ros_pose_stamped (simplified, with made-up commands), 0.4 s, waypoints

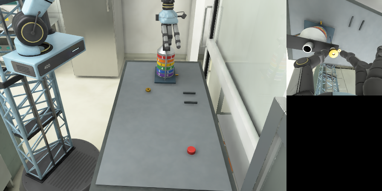R 573 440 263, 6 -11 -99, 56 -82 13, 35, tips 0 -30 176, 30 124 157, 0 28 178, -30 122 160. Base. Camera 1009 -757 787, -36 74 -57, 90 43 -1
pose: {position: {x: 0.5727, y: 0.4397, z: 0.2631}, orientation: {x: 0.954, y: 0.293, z: 0.011, w: 0.063}}
gripper: {position: 0.0353}
thumb: {thumb_x: 0.0000, thumb_y: -0.0304, thumb_z: 0.1757}
index: {index_x: 0.0303, index_y: 0.1241, index_z: 0.1574}
middle: {middle_x: 0.0000, middle_y: 0.0282, middle_z: 0.1778}
ring: {ring_x: -0.0303, ring_y: 0.1217, ring_z: 0.1598}
base: {forward: 0.0000, left: 0.0000, turn_left: 0.000}

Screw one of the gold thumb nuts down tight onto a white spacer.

pose: {position: {x: 0.5733, y: 0.4414, z: 0.2629}, orientation: {x: 0.955, y: 0.291, z: 0.011, w: 0.063}}
gripper: {position: 0.0244}
thumb: {thumb_x: 0.0000, thumb_y: -0.0280, thumb_z: 0.1758}
index: {index_x: 0.0303, index_y: 0.1245, index_z: 0.1571}
middle: {middle_x: 0.0000, middle_y: 0.0210, middle_z: 0.1778}
ring: {ring_x: -0.0303, ring_y: 0.1248, ring_z: 0.1568}
